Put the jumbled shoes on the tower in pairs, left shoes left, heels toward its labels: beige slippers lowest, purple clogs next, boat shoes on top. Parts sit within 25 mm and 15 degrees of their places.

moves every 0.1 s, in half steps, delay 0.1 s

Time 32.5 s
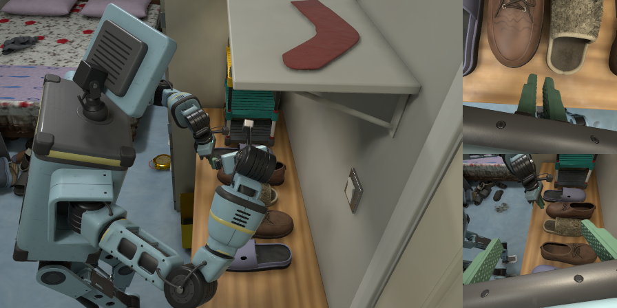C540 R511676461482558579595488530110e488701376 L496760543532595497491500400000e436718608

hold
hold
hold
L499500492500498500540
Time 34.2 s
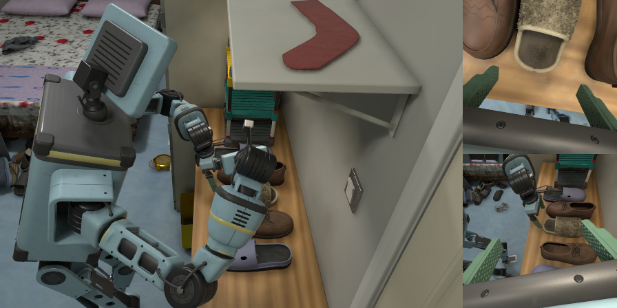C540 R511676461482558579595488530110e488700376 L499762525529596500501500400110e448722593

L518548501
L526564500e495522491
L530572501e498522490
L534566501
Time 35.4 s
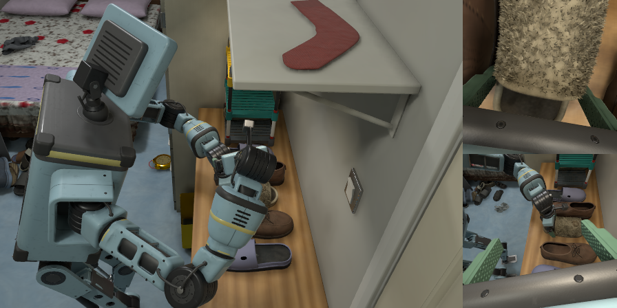C540 R511676461482558579595489530110e488700376 L516785525529596500500500400110e450729585

hold
L500500498500500500460
L500500500500500500460
L500500500500500500460
L500500500498500500490
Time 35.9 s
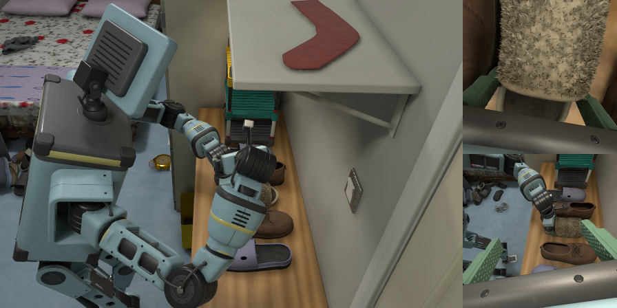C540 R511676461482558579595489530110e488701376 L516785525529596500500500400095e450729585

L500500500498500500490
L500498500500500500490
L500498500500500500490
L500500500500500500490
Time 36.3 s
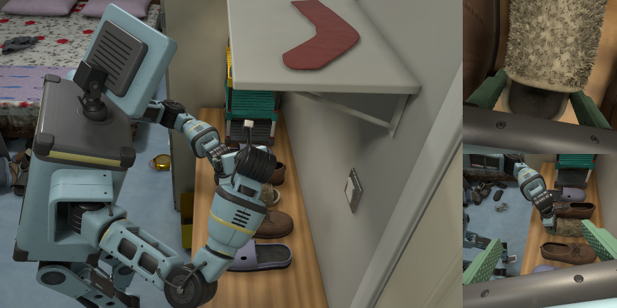C540 R511676461482558579595489530110e488701376 L516785525529596500500500400081e450730585

L500500500500500500490
L500500500500500500490
L500500500500500500490
L502500500500500500490
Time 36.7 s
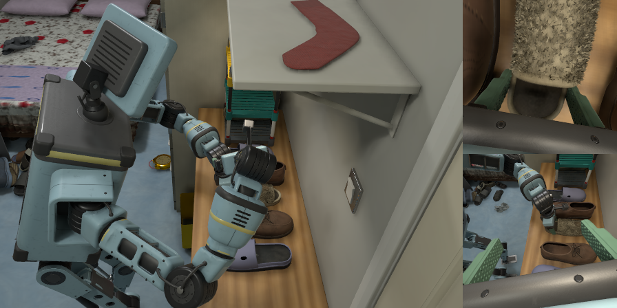C540 R511676461482558579595489530110e488701376 L516785525529596500500500400071e450729585

L500500500500500500490
L500500500500500500490
L500500500500500500490
L500500500500500500490
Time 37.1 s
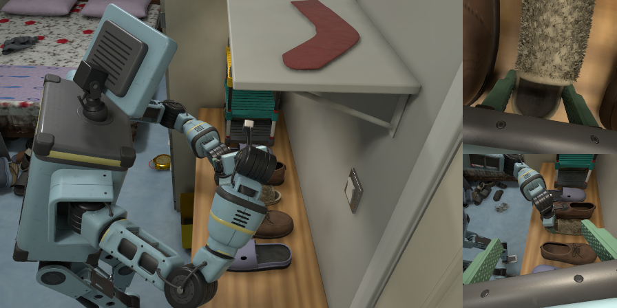C540 R511676461482558579595489530110e488701376 L516785525529596500500500400061e450729585

L500500500500500500490
L500500500500500500490
L500500500500500500490
L500500500500500500490
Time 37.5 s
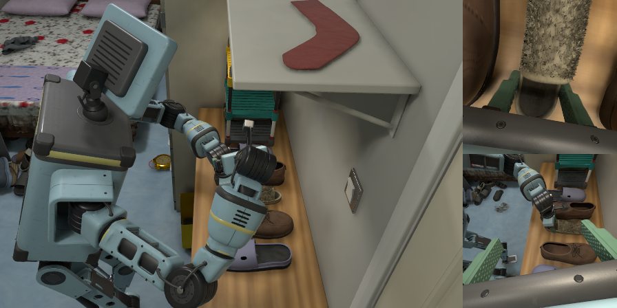C540 R511676461482558579595489530110e488701376 L516785525529596500500500400052e450729585

L500500500500500500490
L500500500500500500490
L500500500500500500490
L500498500500500500490
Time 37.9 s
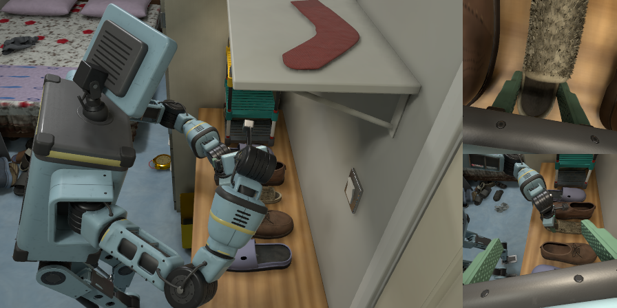C540 R511676461482558579595489530110e488701376 L516785525529596500500500400047e450729585

L500490500500500498490
L498478500500500498490
L494460501
L492444501498500498500e504472515
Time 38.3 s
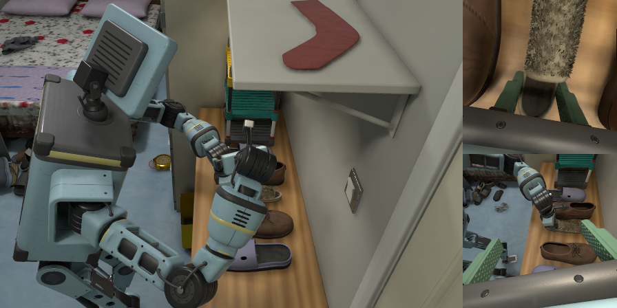C540 R511676461482558579595489530110e488701376 L515781525530596500500500400045e451728586

L490432500
L490430500500500498500
L482438509500502498500
L474446522
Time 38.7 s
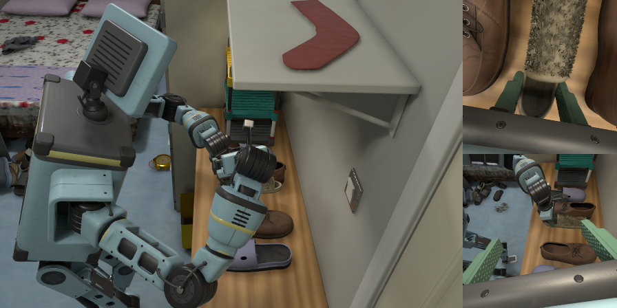C540 R511676461482558579595489530110e488700376 L513767525531595500500500400044e451722590

L463460545500504498500
L450476565500506498500
L435490583500508498500e427488584
L427498594500508498500e410486588
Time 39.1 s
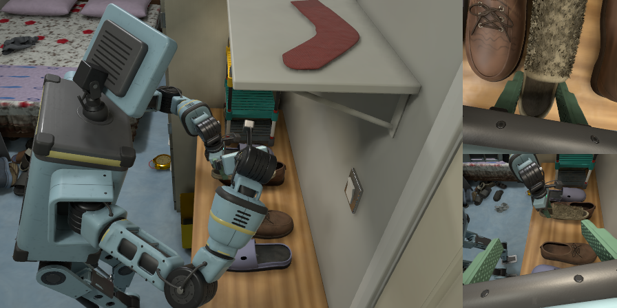C540 R511676461482558579595489530110e488700376 L504760536532595498497500400044e440719603

L427502598500508500500e398484586
L427504598500508500500e389480576
L427506596500508498500e378476569
L427508596500508498500e372468558
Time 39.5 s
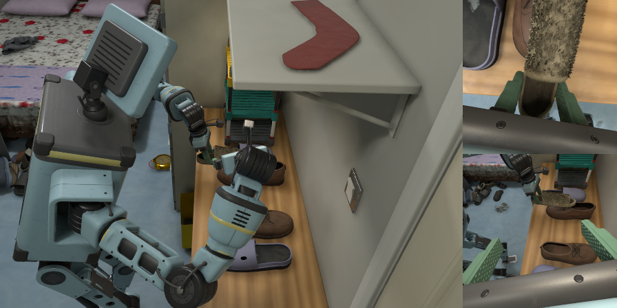C540 R511676461482558579595489529110e488700376 L488760558533594496490499400045e416714620

L425512594500510500500
L425514594500510500500
L427520594500508498500
L427524594500508498500
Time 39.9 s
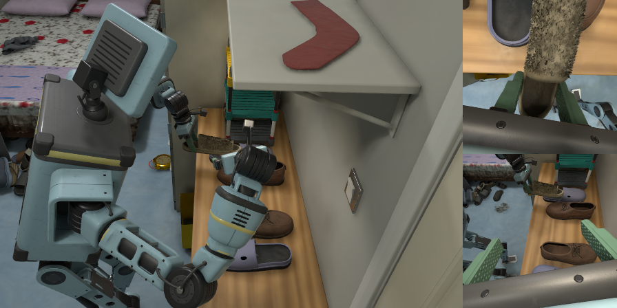C540 R511676461482558579595489530110e488700376 L472763578533594494483499401045e387705628

L430524591500510498500
L435524581500508500500
L452518562500506500500
L472512538
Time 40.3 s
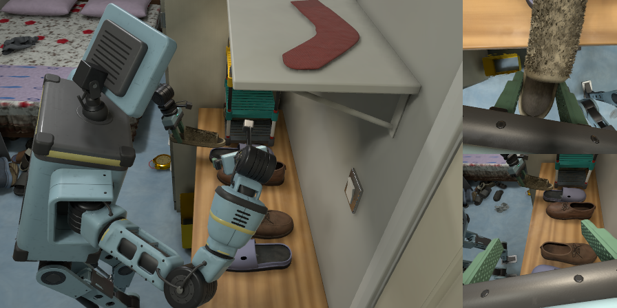C540 R511676461482558579595488530110e488700376 L457769597533594491477499403045e367694627

L487506518
hold
hold
hold
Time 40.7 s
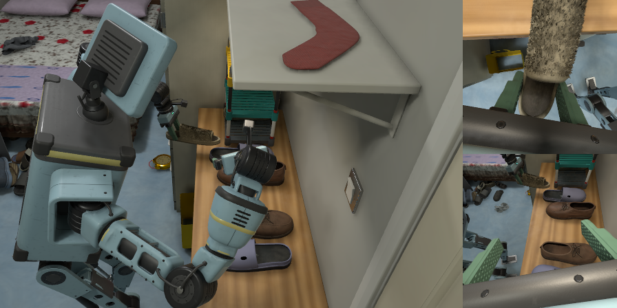C540 R511676461482558579595489529110e488700376 L454770600533594491476500403044e365693626

L502502516500498498500
L502504539500494498500
L504510567500486500500
L511514589500480500500
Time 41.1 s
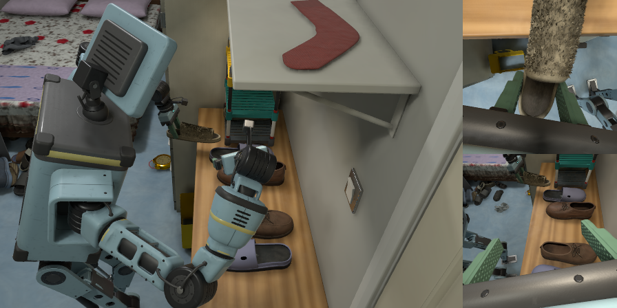C540 R511676461482558579595488530110e488700376 L454771609534594493481500402044e364692626

L525514591500482500500
L541512579500484500500
L560510558502488500500
L578506536502492500500
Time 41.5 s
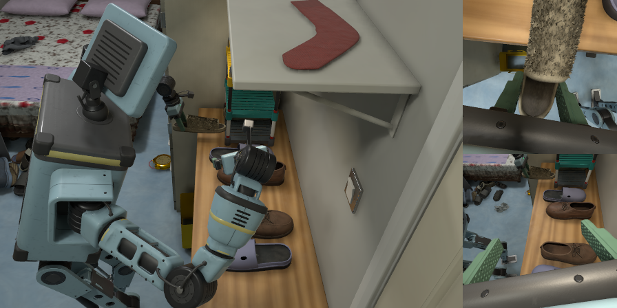C540 R511676461482558579595489529110e488700376 L463774625534594497493500400044e371697627

L590504520
L599502511500498500500e589544501
L602502507500498500500e596538496
L600502507502498500500
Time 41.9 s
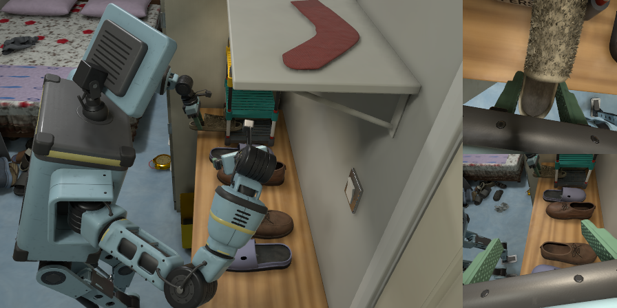C540 R511676461482558579595488529110e488700376 L483775629532595498495499400044e389706628

L588506505502498502500
L574506503
L548508501500498500500
L524510502
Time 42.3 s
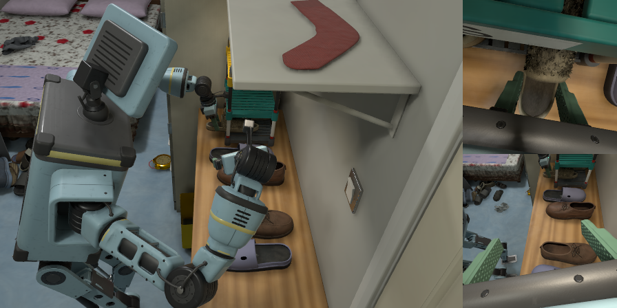C540 R511676461482558579595489529110e488700376 L499777629530595499496500400044e405712624

L510506501502500500500
L504504501502500502540
L502502500500500500540
L500502500500500500540
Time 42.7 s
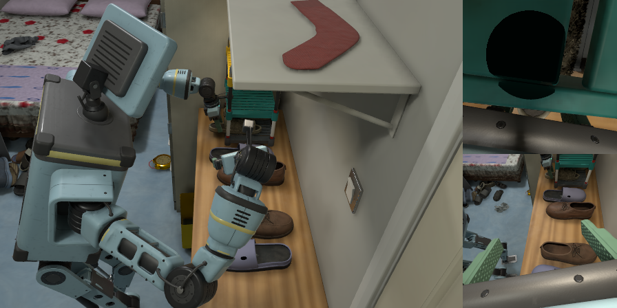C540 R511676461482558579595489530110e488700376 L500778630530596499496500400063e408713624

L498502500500500500539
hold
hold
L498500500
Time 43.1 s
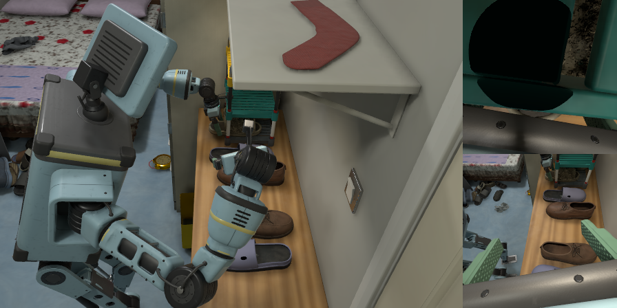C540 R511676461482558579595489530110e488701376 L500778630530596499496500400102e407713624

L486500500498498498500
L472500500499498494500
L447502500500494490500
L433502500500492488500
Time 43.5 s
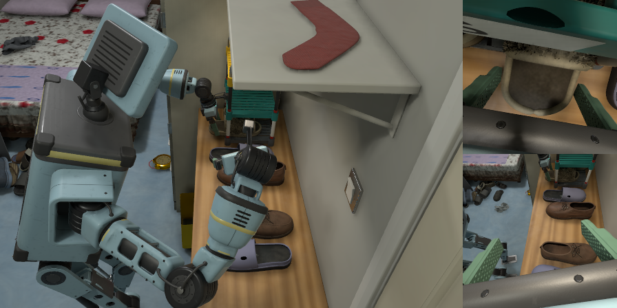C540 R511676461482558579595489530110e488701376 L494779630534594500499500400102e399712626

L441502499500494490500
L460502498501498494500
L482502499500498498500
hold
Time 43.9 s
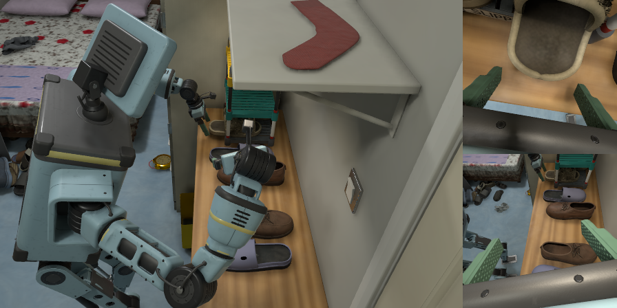C540 R511676461482558579595489529110e488701376 L485779630539592501502501400102e388708627

L500500500
L500500500500502500460
L500500500500502500460
L500500500500500500461
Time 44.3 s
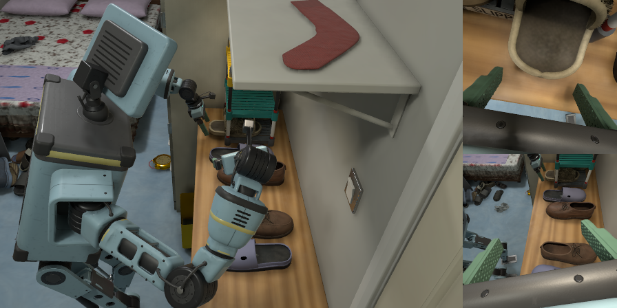C540 R511676461482558579595489529110e488701376 L485779630539592501501500400085e388708628

hold
hold
hold
L502500500
L510500500
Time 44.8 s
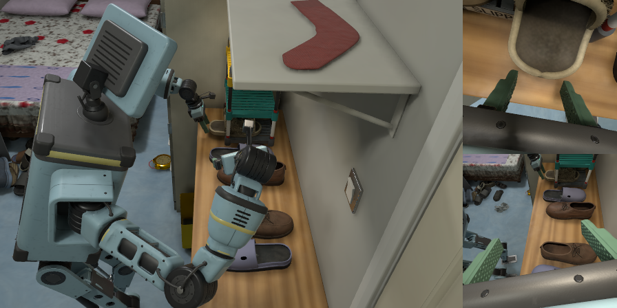C540 R511676461482558579595489530110e488701376 L485779630539592501502500400061e388708627

L522500499499500496500
L540498502499500494500
L556498502501500492500e541512494
L567498500501500490500
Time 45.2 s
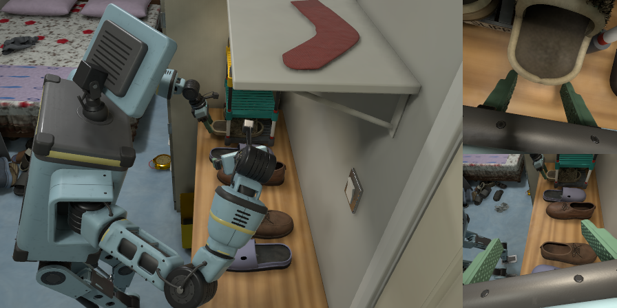C540 R511676461482558579595488530110e488700376 L493779630542591501502500400061e394710627

L565500500500500490500
L548500501499500492500
L530500501
L514498500
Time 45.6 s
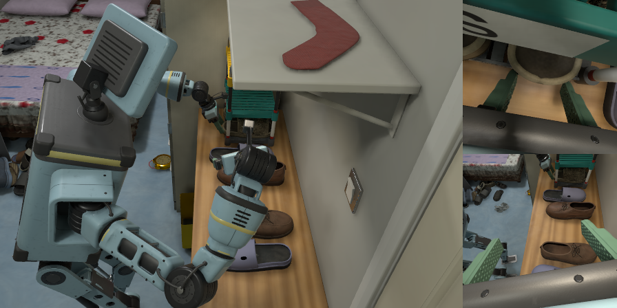C540 R511676461482558579595489530110e488700376 L503779630547588501502500400061e402713625

hold
hold
hold
L492496501
L482492499
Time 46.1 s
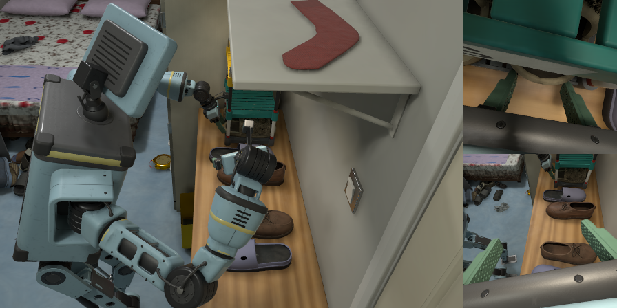C540 R511676461482558579595489529110e488700376 L504778630547588501502500400061e402713625

L466482497502500502500
L455474493501500504511
L455472479499500504500
L464474460499500504522
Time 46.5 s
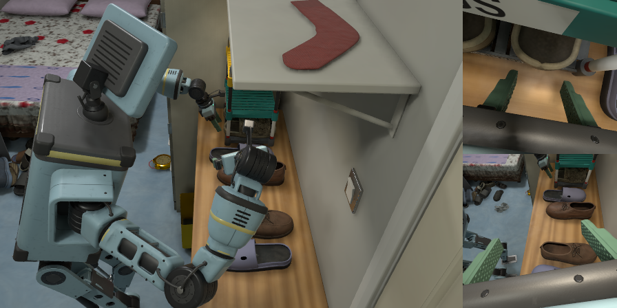C540 R511676461482558579595489530110e488700376 L496774629545589501502501400072e394709627

L474476442
L485476427500498502517
L490478418
L493478414499500504507
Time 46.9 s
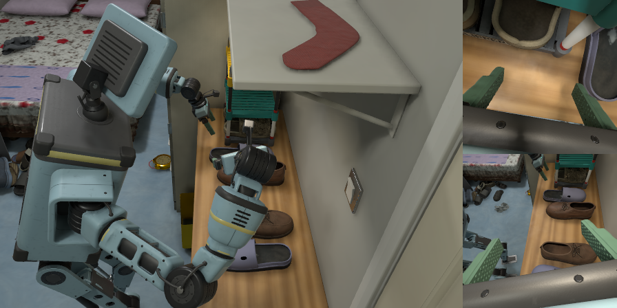C540 R511676461482558579595489530110e488700376 L492768615544590502503501400102e392708627

L493478414499500504500e520496499
L494478416e527502496
L494478418500498502500e531506495
L493482424499498504500
